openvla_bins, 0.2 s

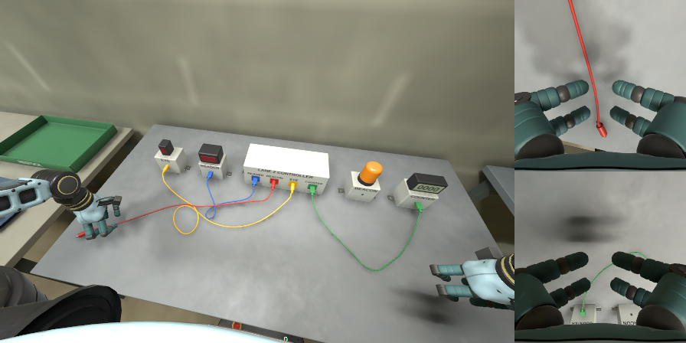R 426 258 428, 0 64 77, -98 -15 13, 24, tips 19 -20 109, 19 20 109, -19 20 109, -19 -20 109. L -470 169 643, 5 63 77, 20 75 -63, 24, tips 19 20 109, 19 -20 109, -19 -20 109, -19 20 109. Base. Head 12 50. Camera 636, 0 -64 -77

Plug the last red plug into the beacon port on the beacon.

128 128 128 128 128 128 53 128 128 128 128 128 128 128 128 128 128 128 128 127 128 128 128 127 126 55 128 128 128 128 128 128 128 128 128 128 128 128 128 128 128 128 128
